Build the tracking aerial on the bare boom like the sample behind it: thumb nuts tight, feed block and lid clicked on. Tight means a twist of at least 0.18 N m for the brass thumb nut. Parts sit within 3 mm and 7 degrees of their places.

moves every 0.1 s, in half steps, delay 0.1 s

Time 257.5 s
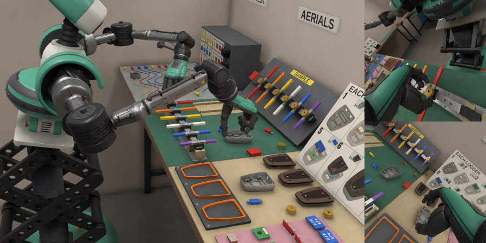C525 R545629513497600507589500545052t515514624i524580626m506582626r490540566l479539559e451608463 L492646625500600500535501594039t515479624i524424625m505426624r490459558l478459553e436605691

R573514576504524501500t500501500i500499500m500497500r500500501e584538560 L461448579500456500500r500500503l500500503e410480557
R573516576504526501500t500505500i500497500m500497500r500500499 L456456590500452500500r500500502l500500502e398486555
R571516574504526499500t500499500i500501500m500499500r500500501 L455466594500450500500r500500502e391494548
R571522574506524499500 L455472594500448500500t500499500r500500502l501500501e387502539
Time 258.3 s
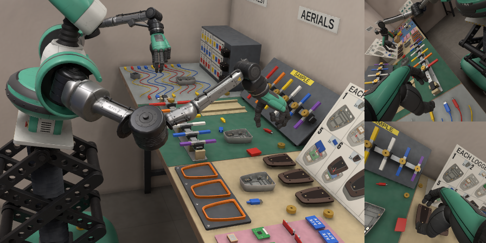C525 R576638545498599516599500510050t515514624i524579625m506579625r490540566l479539559e482620492 L475631662501600500465501594050t515486625i524421625m507420625r490459565l479460559e395603709

R565550563506524499500 L453486596500450500500
R558556556505524497500 L455488596502448500500
R544558541503518496500 L455490596502448502500
R528556527503512496500 L453490596500450502500
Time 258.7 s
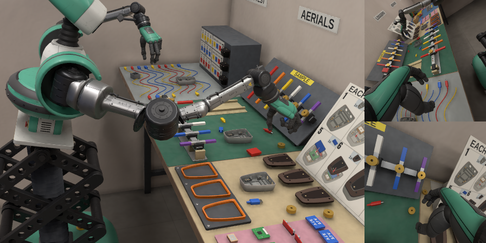C525 R589649558501598520600501493050t515514624i524579625m506579625r490540566l479539559e490622509 L465628683500600500433500574050t515486625i524421625m507420625r490460566l479461559e374606708

R514548512500506498500 L452492598500450500500
R505534505 L452494598502450500500e444518481
R502514500 L453494596502448502500e454518481
R500504500 L455494594502450502500e462514482
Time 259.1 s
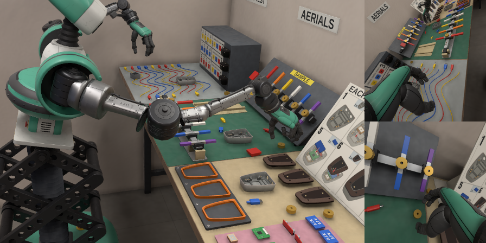C525 R591658561502598521599500489050t515514624i524579625m506579625r490540566l479539559e491625515 L455627704500600500410500544050t515486625i524421625m507420625r490460566l479461559e360609703

L460496587502458500500
L464500575500468500500
L473498557500482500500
L480500539502492500500
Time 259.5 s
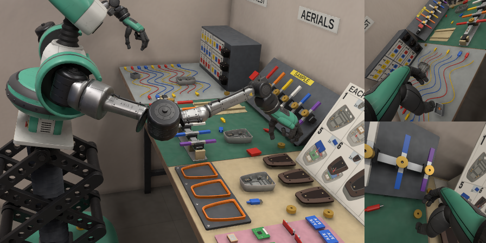C525 R592658561502598521599500489050t515514624i524579625m506579625r490540566l479539559e491625515 L447626722500600499401500516050t515486625i524421625m507420625r490460566l479461559e353611700

L491500521
hold
hold
hold
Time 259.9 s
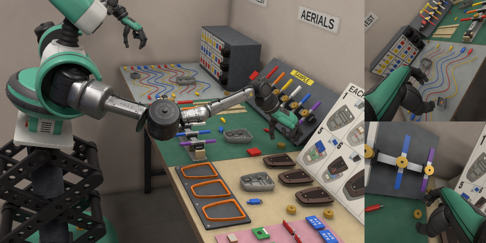C525 R592658561503598521599500489050t515514624i524579625m506579625r490540566l479539559e491625515 L445626725500600500401500515050t515486625i524421625m507420625r490460566l479461559e352611699

hold
R500510502t500503500i500497500m500497500
R499520506t500505500i500495500m500495500
R501526506502502500500i500495500
R501524506t500504500i500495500m500495500
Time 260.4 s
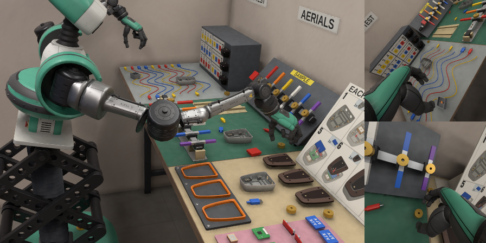C525 R591661562502598521599500489045t515517624i524576625m506576625r490540566l479539559e490626515 L445626725500600501401500515050t515486625i524421625m507420625r490460566l479461559e352611699

R499520506t500504500i500495500m500495500
R499514504i500495500m500495500
R500508502t500504500i500495500m500495500
R500504500t500504500i500495500m500495500
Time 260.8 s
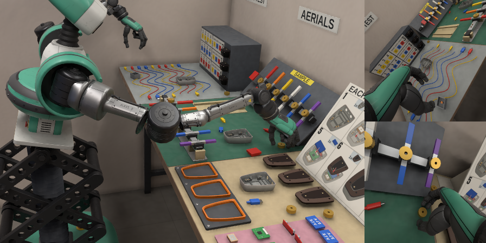C525 R592665563503598522599500488034t515521624i524570625m506570625r490540566l479539559e490628516 L445626725500600501401500515050t515486625i524421625m507420625r490460566l479461559e352611699

R500502500t500504500i500495500m500495500
Rt500504500i500495500m500495500
Rt500504500i500494500m500495500
Rt500504500i500494500m500495500
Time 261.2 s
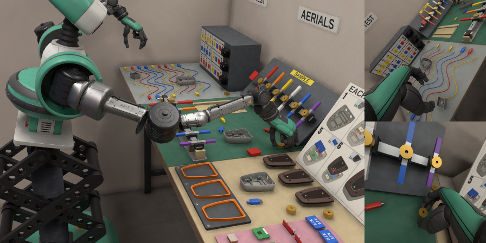C525 R592666563503598522599500488023t515526624i524564626m506564625r490540566l479539559e490628516 L445626725500600501401500515050t515486625i524421625m507420625r490460566l479461559e352611699

Rt500499500i500496500m500495500
Rt500505499i499498499m500498499r500500499
R500498500t501514497i498495498m500496498r500500497l500501498
R499484496t502522494i498492497m500494497l501500497
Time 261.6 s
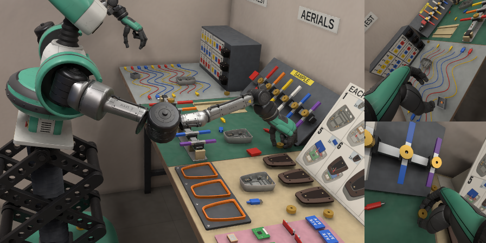C525 R592666563503598521599500488020t515525625i524560626m506561626r490540566l479539559e490628516 L445626725500600501401500515050t515486625i524421625m507420625r490460566l479461559e352611699

R495464493i499491496m500492496r500500497l501500497e500482486
R477448494500496500500t502521493i498489496m500490495r500500497l501501497
R452444497500492500500r500500497l501500498
R426450495500488500500i498489497m499490496r500500497l500500498
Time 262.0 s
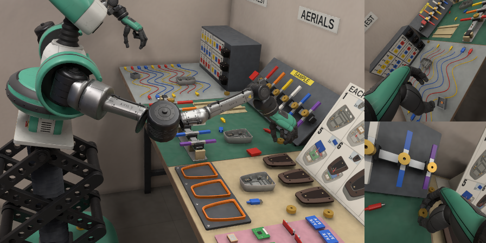C525 R590659562503598521599500489017t515529624i524560625m506561625r490540562l479539556e490626513 L445626725500600501401500515050t515486625i524421625m507420625r490460566l479461559e352611699

R410458494500484500500r500500497l500500498
R400468495500484502500
R396476494500482502500t501520494r500501497l500501498
R394480494500482502500e459492427
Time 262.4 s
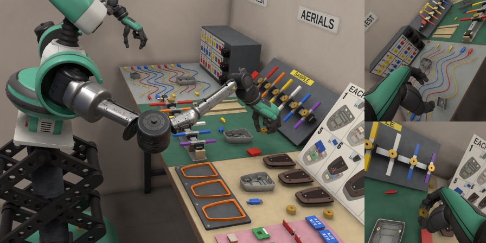C525 R572650561501598521600499499017t516529624i524560626m506562625r490540559l479540553e484627498 L445626725500600501401500515050t515486625i524421625m507420625r490460566l479461559e352611699

R394482494500482502500
R394486494501482504500r499501499l500501499
R393488496502482502500
R393490496500482502500
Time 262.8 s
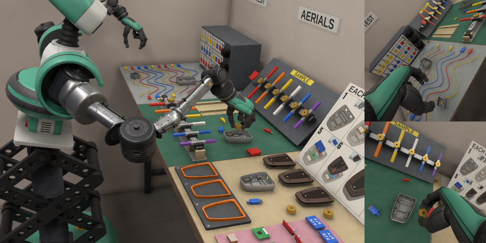C525 R550647560499598521599499512017t515529624i524560626m506561625r490541557l479541552e474625483 L445626725500600501401500515050t515486625i524421625m507420625r490460566l479461559e352611699

R396490494500482502500r500501499l500501500
R398494494502482502500
R404498495502484502500
R418500495500490502500
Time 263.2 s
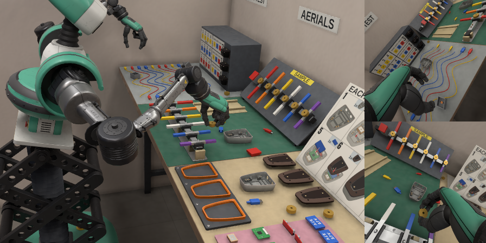C525 R528645558496598521597499524017t515529624i524560626m506561625r490542556l478542551e463620471 L445626725500600501401500515050t515486625i524421625m507420625r490460566l479461559e352611699

R436504496500494502500
R464512498
R486516500
hold
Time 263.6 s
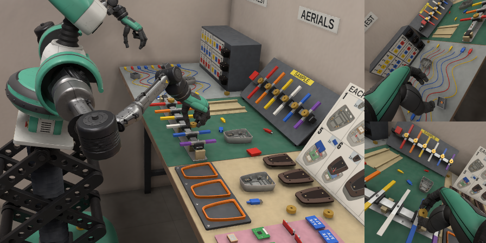C525 R514646558495598521596499529017t515529624i524560626m506561625r490542556l478542551e454613465 L445626725500600501401500515050t515486625i524421625m507420625r490460566l479461559e352611699

R500504500
hold
hold
hold
R500500502
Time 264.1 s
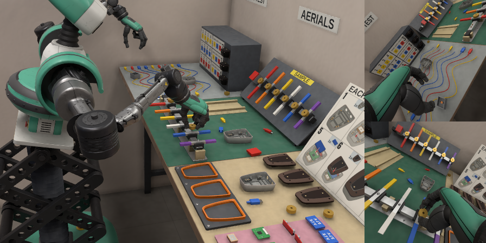C525 R514648558494598521596500529017t515529624i524560626m506561625r490542556l478542551e454613465 L445626725500600501401500515050t515486625i524421625m507420625r490460566l479461559e352611699

R501502504500500502500
R500504502
R500506500
R500506500t503520493r500501500
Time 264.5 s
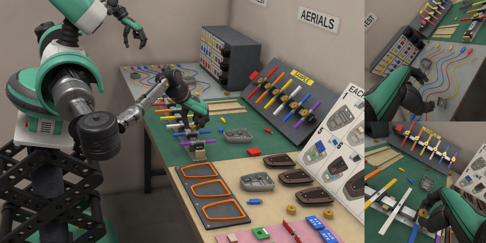C525 R514649558493598520596501529017t515529624i524560626m506561625r490542556l478542551e455614465 L445626725500600501401500515050t515486625i524421625m507420625r490460566l479461559e352611699

R500504500
R500504500
R500506500
R498506500
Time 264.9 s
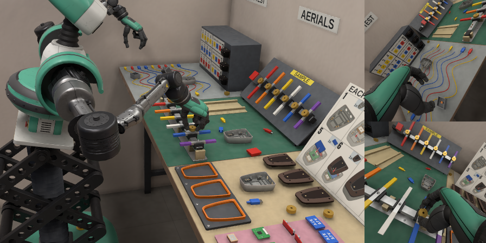C525 R514650558493598521596501529017t516529624i524560626m506561625r490543556l478542551e455614465 L445626725500600501401500515050t515486625i524421625m507420625r490460566l479461559e352611699

R498504500
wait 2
R500500500t501510497i499494498m500495498
R500498500498500500500t500499500i500499500m500499500
R498500502488500496500i500501500m500501500
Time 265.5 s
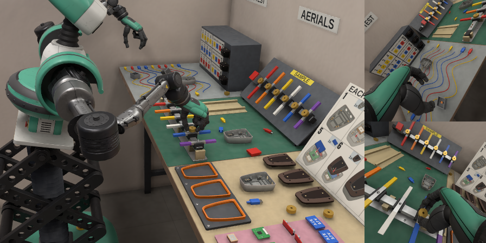C525 R514650558493598520596500529018t515528624i524560626m506561625r490543556l478542551e455614465 L445626725500600501401500515050t515486625i524421625m507420625r490460566l479461559e352611699

R495502503477500492500t500499500i500502500m500502500
R493502503473500490500t500499500i500502500m500502500
R495502503475500490500t500498500i500503500m500503500e533520523
R496502501484500496500t500493500i500511499m500509500r500498503l501498502
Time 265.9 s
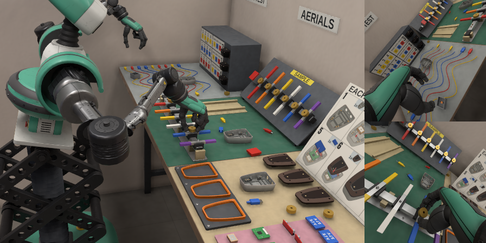C525 R513651558499600505596499529023t515526624i525563626m506564626r490543556l478542551e460619469 L445626725500600501401500515050t515486625i524421625m507420625r490460566l479461559e352611699

R498500500t500495500i499512499m500509500r500499503l500499503
R500500500498500500500t500497500i499507499m500505500r500498507l501498505
R500498500i499501500r500499505l500499504
Ri500498500r500500504
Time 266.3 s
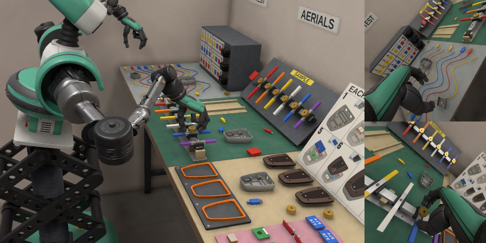C525 R513651558500600500596500529037t515521624i524574625m506573626r490541562l479540555e463620471 L445626725500600501401500515050t515486625i524421625m507420625r490460566l479461559e352611699

Rr500500502l500500502
Rr500500502
R500500500500496500500t500502500m500499500r500499502l501499502
R500500500500490500500t500507499i500497500m500496499r500499500l501500501
R500500500500474500500t500502500i500499500m500498499r500500501l500500501
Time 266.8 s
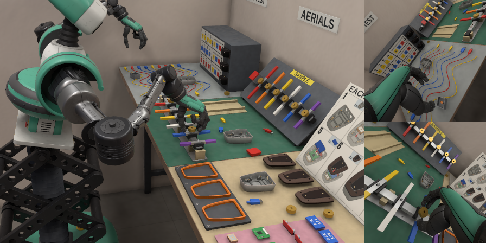C525 R513651558501600500595499530036t515522624i524572625m506572625r490541565l478539558e463620471 L445626725500600501401500515050t515486625i524421625m507420625r490460566l479461559e352611699

R500498498500452500500t500499500m501500500l500500501
R498498498500428500500r500500501
R500498498502410500500
R502498498502402500500m500501500
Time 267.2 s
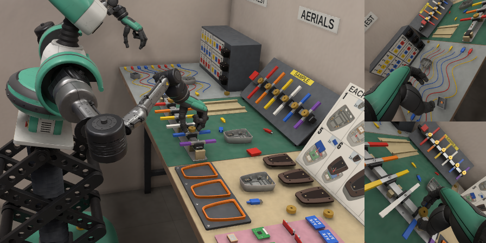C525 R513651558500600499580500560033t515523624i524571625m507571625r490540566l479539560e458616467 L445626725500600501401500515050t515486625i524421625m507420625r490460566l479461559e352611699

R502498500502398500500
R502498500502396500500
R502498500502394500500
R502500500500392500500
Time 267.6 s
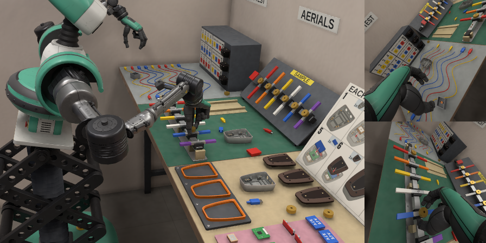C525 R513651558501600500520500598034t515523624i524571625m507572625r490540566l479539560e460619469 L445626725500600501401500515050t515486625i524421625m507420625r490460566l479461559e352611699

R502500500500390500500e571538574
R500500500500390500500
R500500502500392500500e566512583
R500500502498396500500e559486574
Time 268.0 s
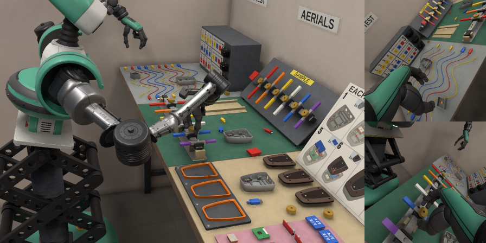C525 R514651558500600502444499583034t515523624i524571625m507572625r490540566l479539560e474627483 L445626725500600501401500515050t515486625i524421625m507420625r490460566l479461559e352611699

R502498502498406500500e550460558
R502498500498416498500e538444542
R500500500498418498500e531422535
R500500502498418498500e525402534
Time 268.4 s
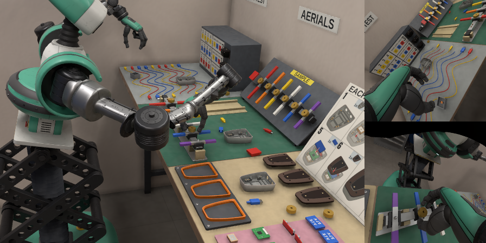C525 R514651559500600502404499527034t515523624i524571625m507572625r490540566l479539560e485621496 L445627725500600501401500515050t515486625i524421625m507420625r490460566l479461559e352611699

R500500500500416500500e518398537
R500502500500408500500e511400544
R500502498500406500500e505416543
R498498498498438500500e500448526
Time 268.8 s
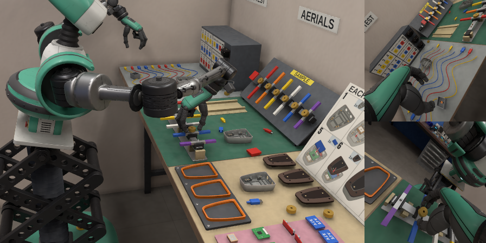C525 R514651559500600501407501464034t515523624i524571625m507572625r490540566l479539560e489600504 L445626725500600501401500515050t515486625i524421625m507420625r490460566l479461559e352611699

R498500498
R500500500500496500500
hold
R500500500
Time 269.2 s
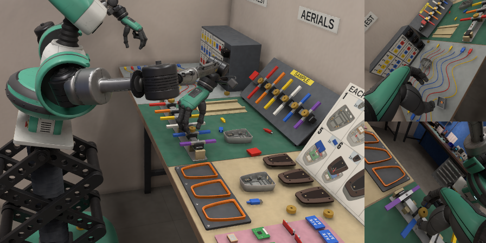C525 R514651559500600501420501440034t515523624i524571625m507572625r490540566l479539560e489593507 L445626725500600501401500515050t515486625i524421625m507420625r490460566l479461559e352611699

Rt500502500i500498500m500497500
R500500500500502500500t500507500i500492500m500492500
R500500500500504500500t500506500i500494500m500494500e499490504
R500500500500508500500t500505499i500498499m500498499r500500499l500500499e497484504
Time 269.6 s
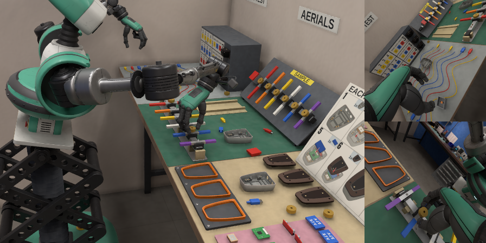C525 R514651559500600501420501441025t515527624i524566625m507567625r490540566l479539560e489594507 L445626725500600501401500515050t515486625i524421625m507420625r490460566l479461559e352611699

R500498500500514500500t501511497i499496498m499496498r500500497l500500497e496486499
R500498500500530500500t501517495i499492498m499492497l501500497
R500500498500548500500r500500497
R500500498500576500500t502515495i499492498r500500497l501501497e489508466
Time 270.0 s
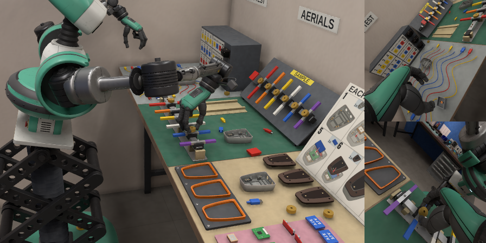C525 R514651559500600500411500455018t515531623i524565625m506564624r490540564l479539557e488591507 L445627725500600501401500515050t515486625i524421625m507420625r490460566l479461559e352611699

R498500498500598500500t502516495i498491497m500492497r500500497
R498500498502610500500r500500497
R498500498502612500500r500500497l500500498
R498500498500612500500i499491498m500493498l500500498e454512420
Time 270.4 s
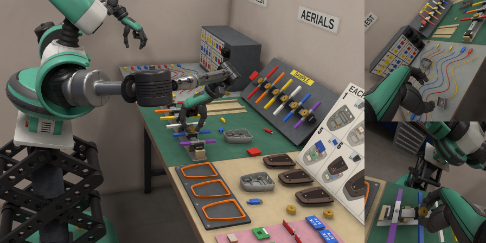C525 R514651559501600501403500525017t515531623i523564625m506563624r490540560l479540554e485594497 L445626725500600501401500515050t515486625i524421625m507420625r490460566l479461559e352611699

R498500498500612500500r500501497l500500498
R498500498500612500500e434510417
R498500500500612500500
R498502500500612500500r499501499l500501499
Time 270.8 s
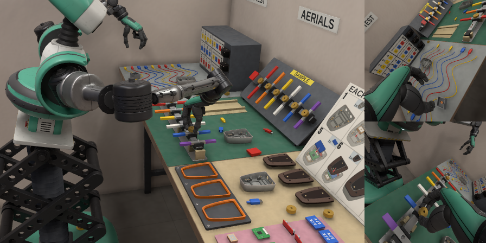C525 R514651558500600500452500588018t514531623i524564625m506564625r491541557l479540552e473597480 L445626725500600501401500515050t515486625i524421625m507420625r490460566l479461559e352611699

R498502500502610498500
R498500500500604498500
R498502502500598500500t503517495r500502499l500501500
R498502502500594500500
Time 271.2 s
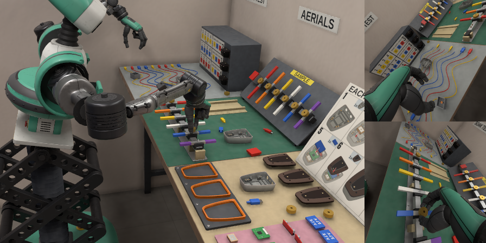C525 R513651558501600500528500596017t514531623i524564625m506563625r490542556l478541551e459602468 L445626725500600501401500515050t515486625i524421625m507420625r490460566l479461559e352611699

R498502502500594500500
R500502502498596500500
R500502500498598500500
R500502502498602500500
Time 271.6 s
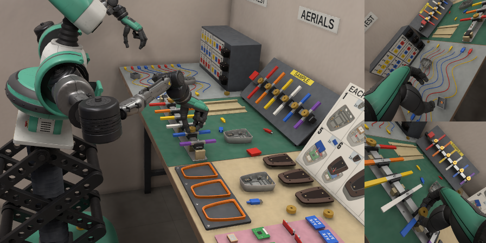C525 R513651558501600501583499556017t514531624i524564625m506563625r490543556l478542551e456603466 L445626725500600501401500515050t515486625i524421625m507420625r490460566l479461559e352611699

R500502502498608502500e572450560
R502502502498612502500
R502502500496614499500e584440596
R502500500496614499500e575442605
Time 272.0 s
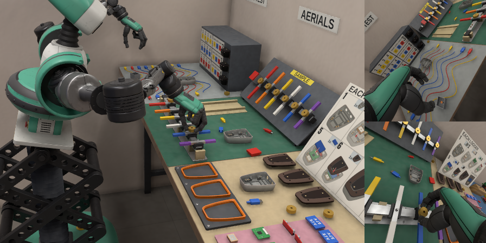C525 R513651559500600502598500481017t514531624i524564625m506563625r490543556l478542551e469595476 L445626725500600501401500515050t515486625i524421625m507420625r490460566l479461559e352611699

R502500500496614501500
R502502500496606501500e550474593
R502500500496568501500
hold
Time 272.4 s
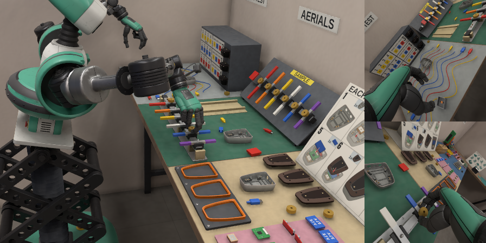C525 R513651559501600501557501418017t514531624i524564625m506563625r490543556l478542551e482587496 L445626725500600501401500515050t515486625i524421625m507420625r490460566l479461559e352611699

Rt504514496i499493498m500495498
Rt504516495i499492498m500494498
Rt503513496i499493498m500495498
R500500498500494500500t500505499i499498499m500498499
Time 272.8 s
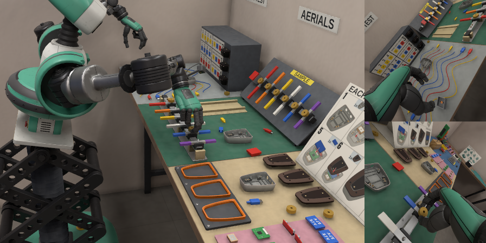C525 R513651559500600500553500415018t515531624i524564625m506563625r490543556l478542551e483586499 L445626725500600501401500515050t515486625i524421625m507420625r490460566l479461559e352611699

R500502498500484500500t499500500i500501500m500501500
R500500498500462500500t499499500i500501500m500502500e485496477
R500498500500438500500t499499500i500502500m500503500
R498498498500416500500t500498500i500502500m500503500
